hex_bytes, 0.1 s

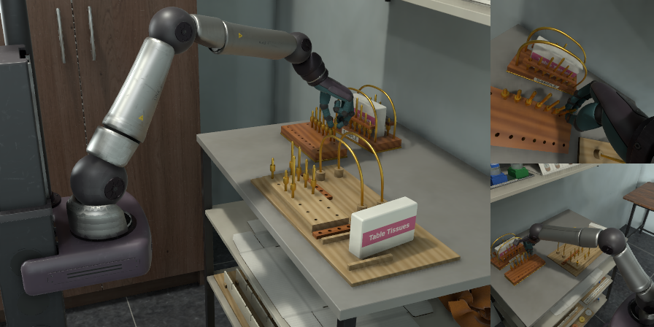R 235 583 1577, 0 100 0, 99 0 16, 4, tips 15 37 124, 24 55 125, 6 57 125, -11 43 56, -22 41 51. Base. Camera 668, 0 41 91, 100 0 0

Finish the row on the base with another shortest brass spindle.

7ED800803800800800FFF800800800800800800800800800800800800800800800800800800
